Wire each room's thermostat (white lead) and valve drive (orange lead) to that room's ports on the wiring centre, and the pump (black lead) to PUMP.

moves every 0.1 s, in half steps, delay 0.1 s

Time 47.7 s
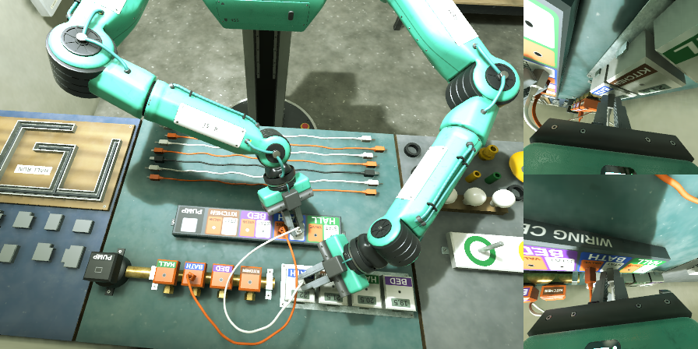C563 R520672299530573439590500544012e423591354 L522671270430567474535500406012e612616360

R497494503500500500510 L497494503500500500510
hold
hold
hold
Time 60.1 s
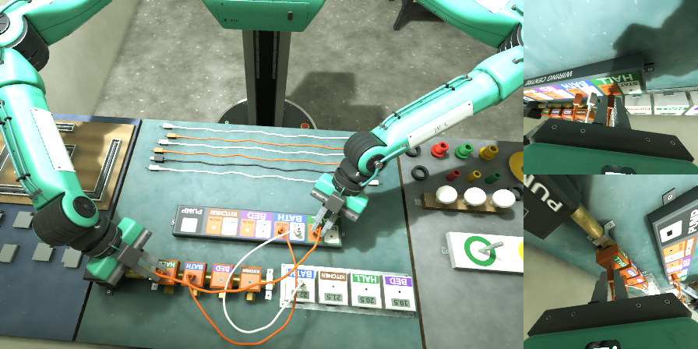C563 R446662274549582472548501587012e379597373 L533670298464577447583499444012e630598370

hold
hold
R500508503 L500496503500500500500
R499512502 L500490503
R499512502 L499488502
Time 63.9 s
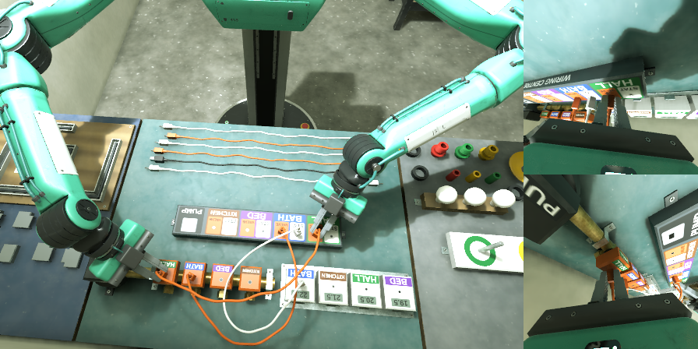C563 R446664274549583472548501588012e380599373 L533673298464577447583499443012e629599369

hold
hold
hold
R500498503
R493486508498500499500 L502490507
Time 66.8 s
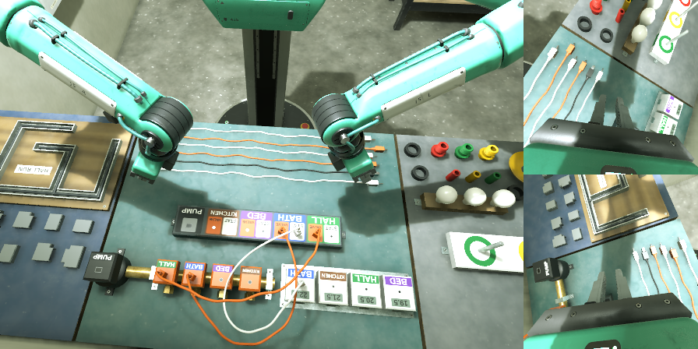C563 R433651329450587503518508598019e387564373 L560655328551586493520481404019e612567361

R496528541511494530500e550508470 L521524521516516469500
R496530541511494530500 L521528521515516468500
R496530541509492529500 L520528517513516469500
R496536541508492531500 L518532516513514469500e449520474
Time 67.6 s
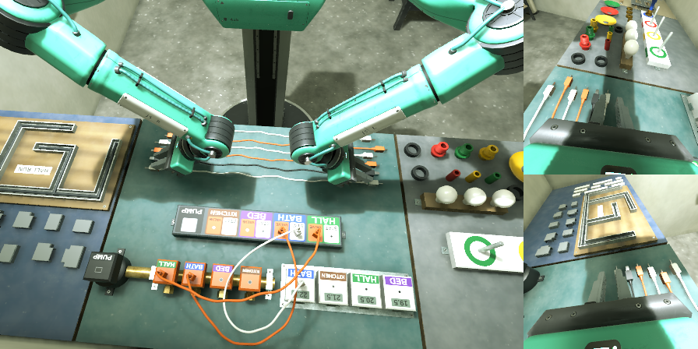C563 R431668345419559506507500600019e408572360 L568669334581559495495499400019e593574351

R499536513 L503526508
R499518507 L502512504500500500500
R500508506 L500506503
R500502503
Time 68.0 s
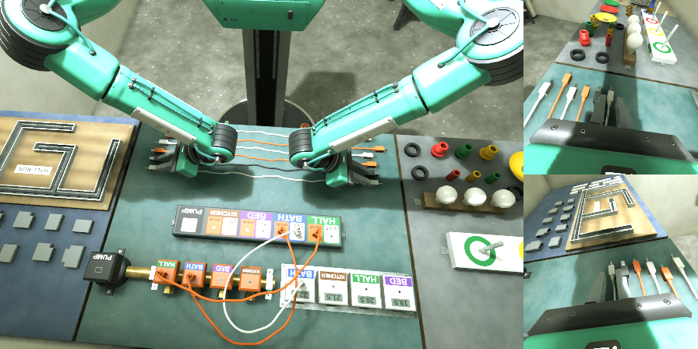C563 R431675347418557506507500600019e410579358 L569674335582557495494500400019e591579349

hold
hold
R492502501 L507502501
R483508501 L517508499
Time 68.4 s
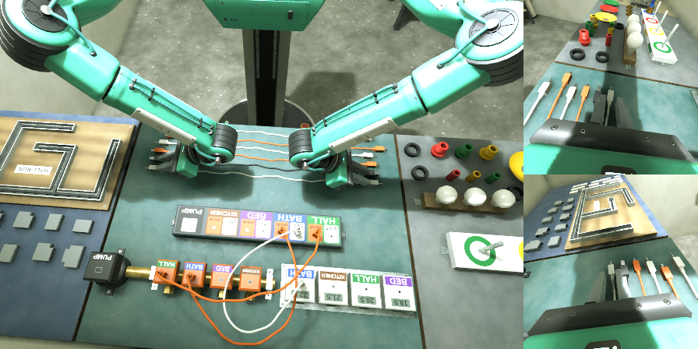C563 R431675347418557506507500600019e410579358 L569675335582558494494500400019e591580349

R473518503 L525518498
R472526505e487512502 L527524500
R478524504e494512500 L521522500500502500500
R486518501 L513518501
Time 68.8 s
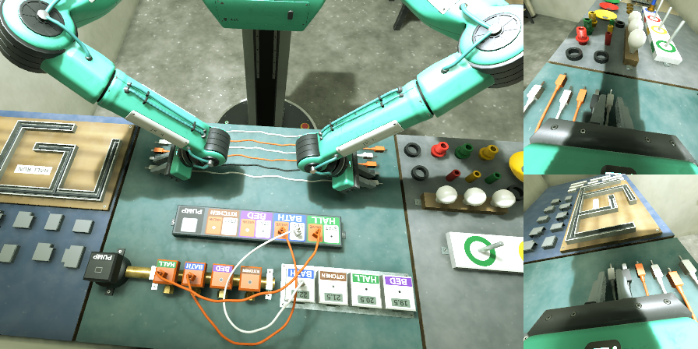C563 R425680347418557506507500600019e408582359 L574679335582557494493500400019e595582350

R493510502 L507510501
R496506502 L504504501
L502500501
hold
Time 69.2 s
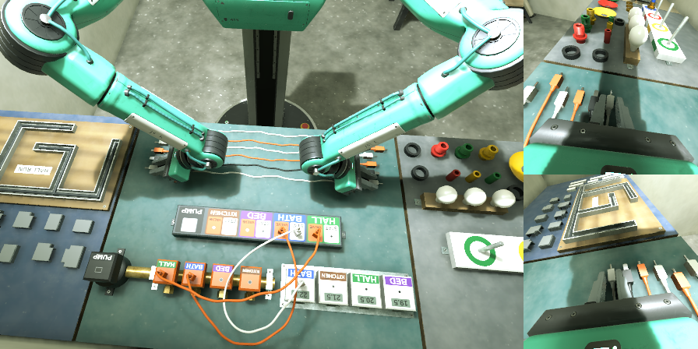C563 R424682347418557506507500600019e407583359 L576681335582557494493500400019e595583350

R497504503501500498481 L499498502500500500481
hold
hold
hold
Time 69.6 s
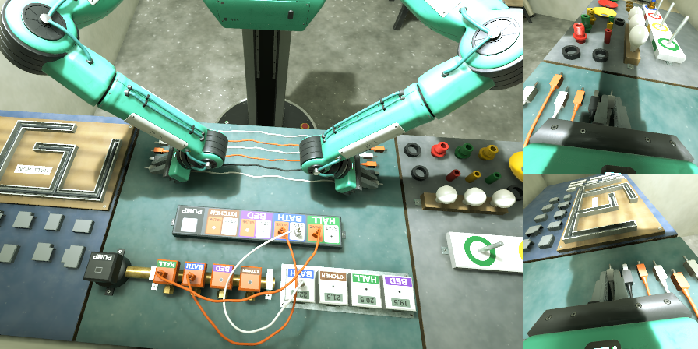C563 R424682347418557506507500600012e407583359 L576681335582558494493500400012e595583350

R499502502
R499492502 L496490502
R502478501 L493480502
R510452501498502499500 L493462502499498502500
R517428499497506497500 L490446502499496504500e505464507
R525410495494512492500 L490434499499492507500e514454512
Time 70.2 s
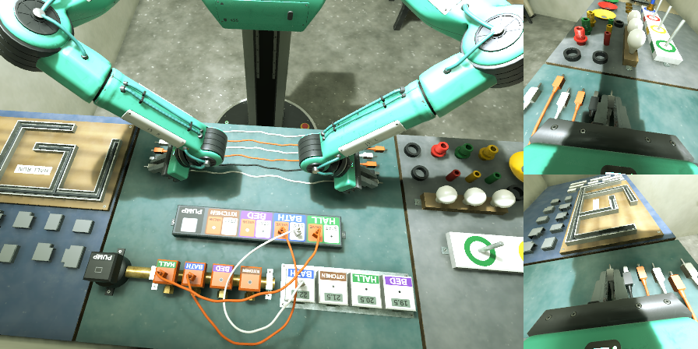C563 R425677347419558506508500600012e406579360 L574677334581558494493499400012e596581350

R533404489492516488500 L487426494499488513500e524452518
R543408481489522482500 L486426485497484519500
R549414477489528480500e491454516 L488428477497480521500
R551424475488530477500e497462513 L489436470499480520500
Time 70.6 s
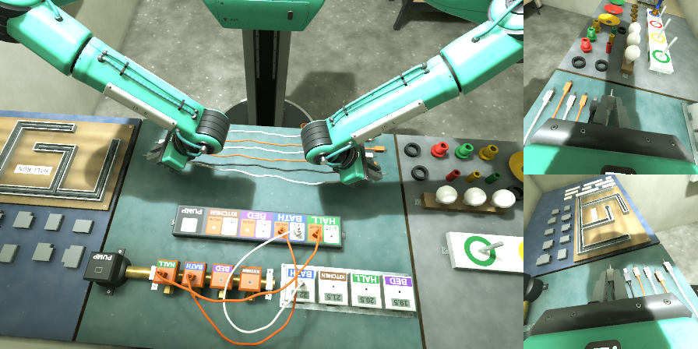C563 R432658344425565512519504598012e403567363 L572663333576565500501498400008e601570354

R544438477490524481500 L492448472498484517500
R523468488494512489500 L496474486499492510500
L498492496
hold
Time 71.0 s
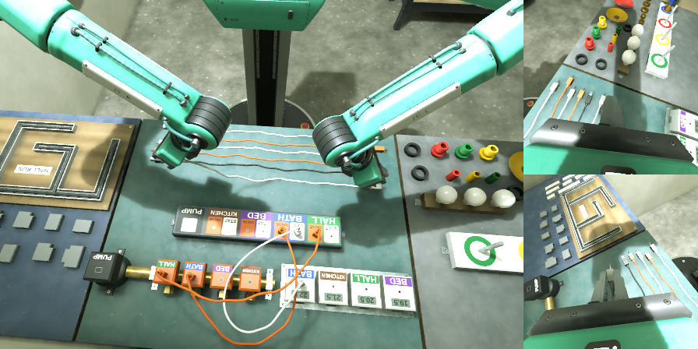C563 R441646339437575519536507593012e402561366 L570652327567574507513498401000e607565358

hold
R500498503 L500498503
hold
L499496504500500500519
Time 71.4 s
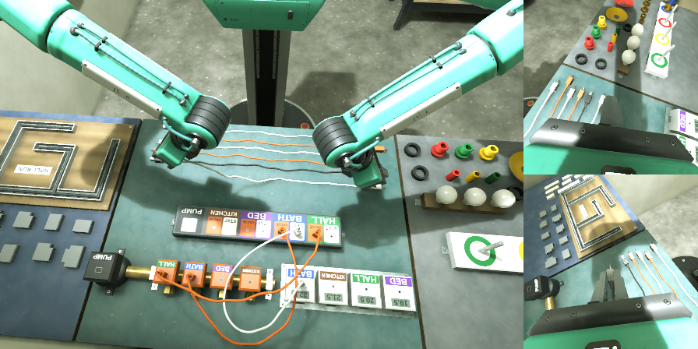C563 R441646340437575518536507593012e402561366 L570653327567574507513498401000e607566358

L499492510501504496500
L500496516501508490500
L500518518502514483500
L500544518503518479500
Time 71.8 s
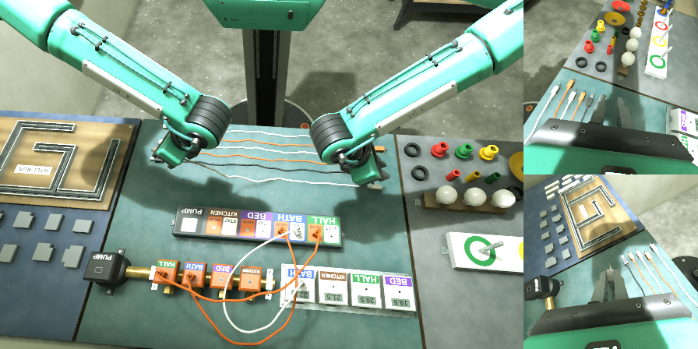C563 R441646340437575518536507593012e402561366 L571652329570571505509498400019e606565358

L501566514501520477500
L501572511501516480500
L499568510501510487500e456546475
L499554507501506493500
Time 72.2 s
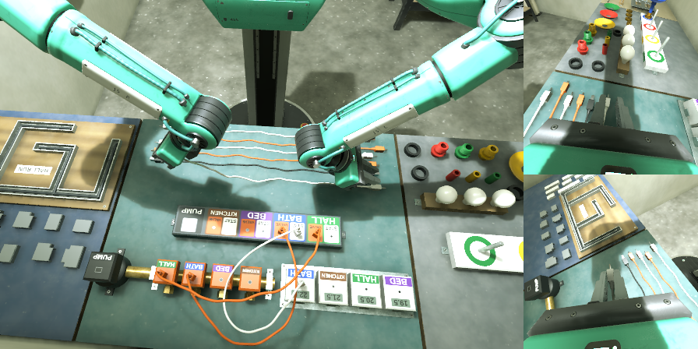C563 R441646339437575518536507593012e402561366 L571666332581559497496500400019e597573352

L499538504
L499524504
L500512503
hold
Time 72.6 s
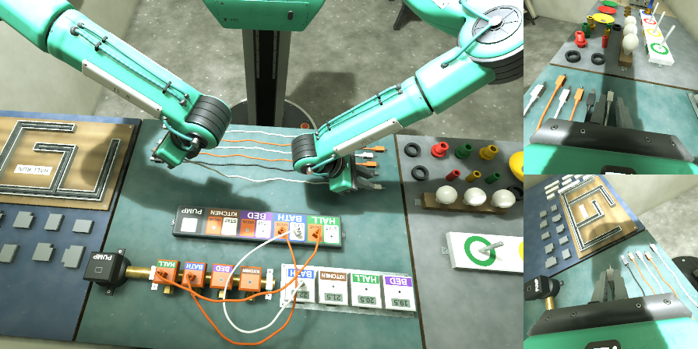C563 R441646340437575518536507593012e402561366 L570674332582557495494500400019e592579350

hold
L507502501
L516510500499502502500
L523520501
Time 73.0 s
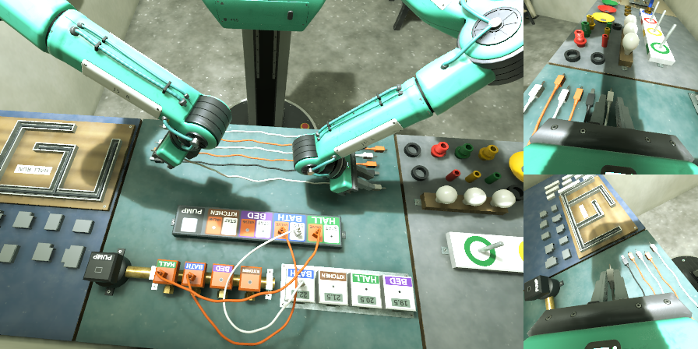C563 R441646340437575518536507593012e402561366 L571675332582557495494500400019e593579350

L526526501
L521524500
L514518502
L506510502
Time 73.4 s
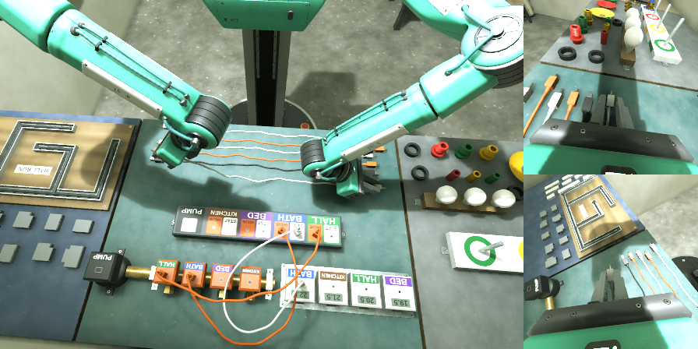C563 R441646340437575518536507593012e402561366 L576680332581558494493500400019e595582350

L502504501
hold
L502500501500502500481
hold
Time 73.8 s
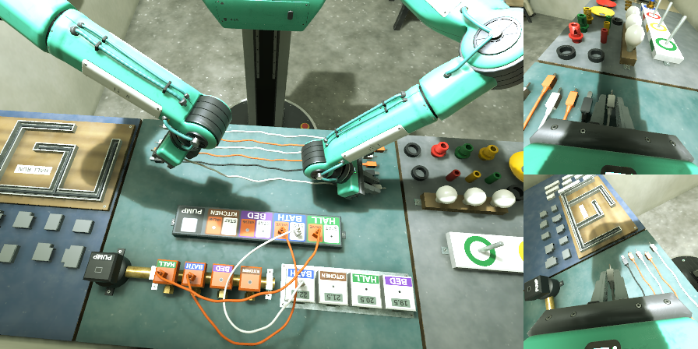C563 R441646340437575518536507593012e402561366 L577681332581558494493500400018e596583350

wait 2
L500498503
R503488500 L499492502
R507474501 L496478502
R515452498498502499500 L492456503499496502500e502470504
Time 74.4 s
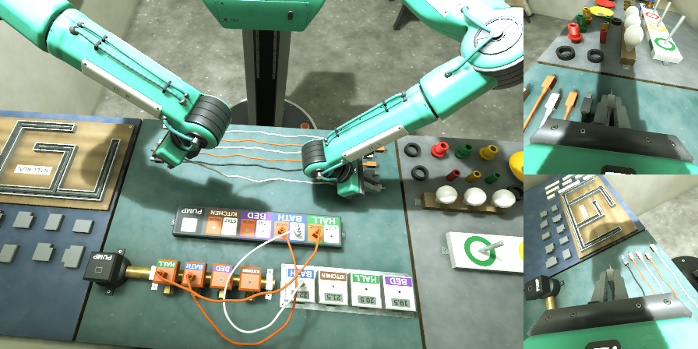C563 R441645339437575518536507593012e402561366 L577680332581558494492500400012e596583350

R525436495498506496500 L489440501498494506500e511460509
R539424486495514490500 L485424495498490511500e522448517
R548420478493522483500e523456510 L486414488498484517500
R552422474491526479500e528448514 L486416477499478523500
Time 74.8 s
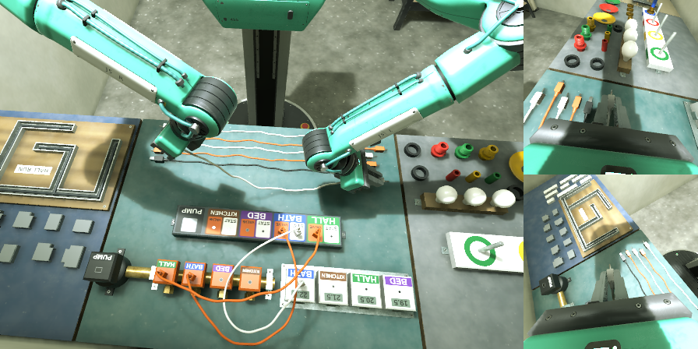C563 R447631337442579521543508590012e403555368 L574667331578563497498498400012e599574353

R553432472490528478500e522462511 L487424470499478526500
R559446472488528477500 L489430464499478526500
R563458470490528475500 L490430457497480524500
R570472465490528475500 L490430454499480523500
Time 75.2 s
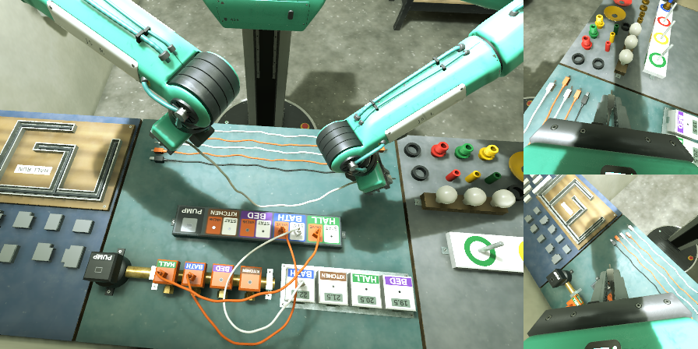C563 R461617329463589525563505577012e408547370 L571649322563577509516499401012e609564360

R577482463490528475500e531512482 L490428451500480524500
R584490464490526475500e537514482 L489424448502482525500
R590494464488524474500e537516482 L488420447500484527500
R594496462485522471500 L488416444498488527500
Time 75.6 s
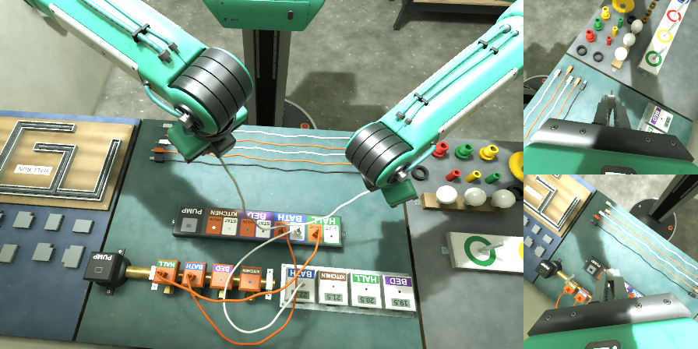C563 R477614322482595524576498565012e413548367 L569636313548586517528503404012e611562362

R596494459482520471500 L486416440496490529500
R602496459481516473500 L483420435495492533500e487490497
R604496460478514476500 L479430429492494533500e481494491
R599498462476512479500 L476448424488496535500e478504486
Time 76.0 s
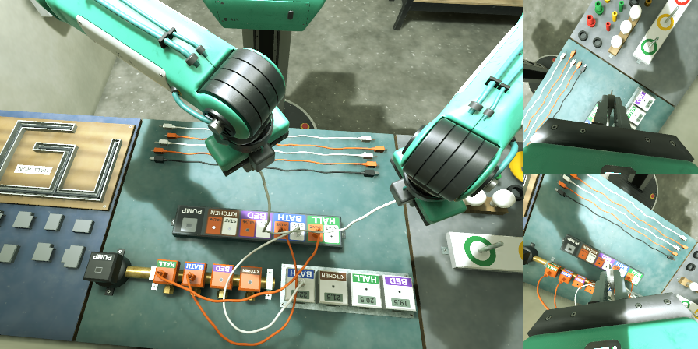C563 R498614313503599513583490555012e422552364 L567619299525595518534508406012e611559363

R594496465473508482500 L473470424487498536500
R587496470472506484500 L474484427485498535500
R582496473472506486500 L474492430484498534500
R575496475472506489500 L476498436484498534500
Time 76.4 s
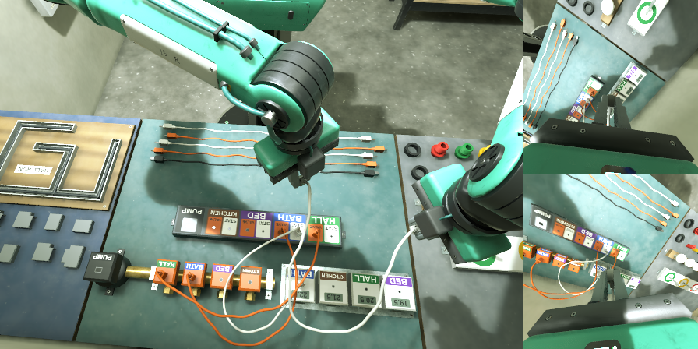C563 R520613304517598492585489551012e434553362 L561613281496600508533509406012e607563359

R571498477471506491500e545496500 L477504441481498534500e493530486
R568502480471506491500e546494503 L482516450481498534500
R563508483471506491500e543498503 L487528460481498534500
R550526485473506492500e536502502 L494546476481498534500
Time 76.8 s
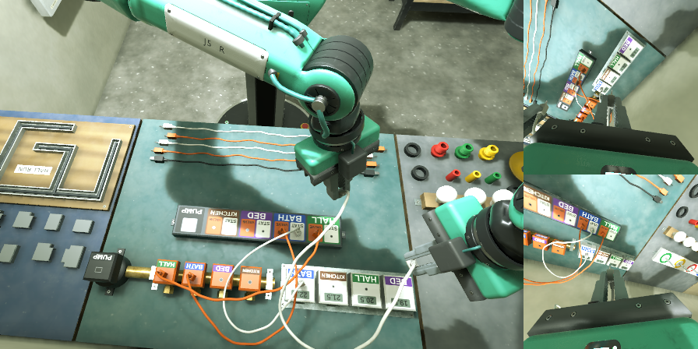C563 R533614299522594474587493549012e441551362 L558615270475597497533505406012e607567358

R535548490473506492500 L498556490481496534500
R520570499471508493500 L500568500482496532500
R507586504474508493500 L502578504485496529500
R500596506483504496500e525522493 L502586504489498522500e534562516
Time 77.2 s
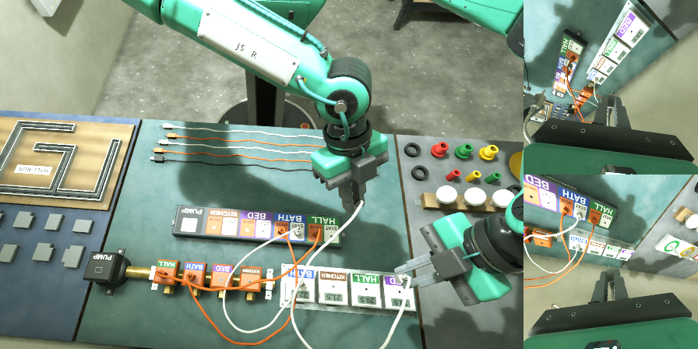C563 R540625297524586454589499545012e446551363 L558629267453587484534501406012e619579362

R496604505490502496500e526534488 L500590503493498515500e516554509
R496604502496502499500e520556480 L497590503e501548498
R496606502e507584471 L495590503e492548493
R496592502e497592470 L496580502e488542492
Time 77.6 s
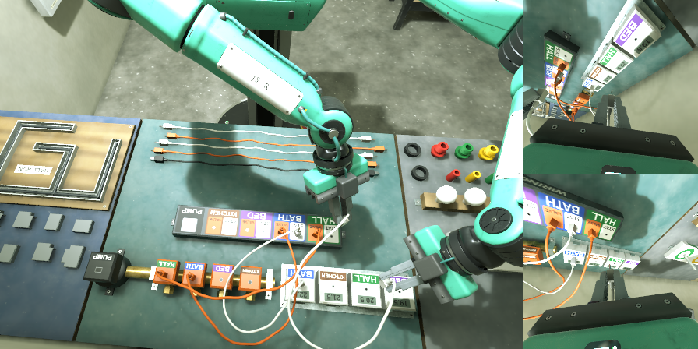C563 R541648298525582449590500544012e451557360 L558648268446582480535500406012e624591365

R496578502 L499568502e488536495
R497556503e499562486 L500548503
R500538506e492560488 L499532504
R497522503 L497518503
